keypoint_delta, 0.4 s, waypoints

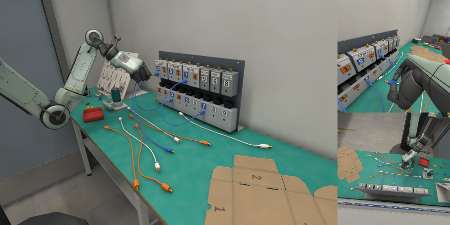R -131 238 908, 28 86 42, 82 1 -57, 1, tips 22 40 128, 25 68 130, 8 54 76, -14 51 67. Base. Camera 1194, -2 41 91, 100 5 0

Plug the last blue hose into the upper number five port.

R557513574538501472523501469t501508496i501492496m500499501r500500500 B500500500
